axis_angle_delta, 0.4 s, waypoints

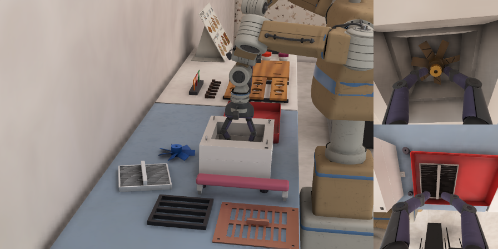R 335 -303 954, 0 0 -100, 0 -100 0, 22, tips 0 -20 146, 0 19 146. L 345 -3 856, 0 0 -100, 100 -3 -1, 32, tips 0 25 146, 0 -24 147. Base. Camera 219 1773 1576, 16 -93 -35, -99 -17 0

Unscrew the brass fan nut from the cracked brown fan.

right position: 0.0 0.0 0.0; gripper: 2.2; thumb: 0.0 -0.1 0.0; index: 0.0 0.0 0.0
left position: 0.1 0.0 0.0; rotation: 0.00 -0.01 -1.00 52.1; gripper: 3.1; thumb: 0.0 0.0 0.0; index: 0.0 0.0 0.0
base: 0.0 0.0 0.0
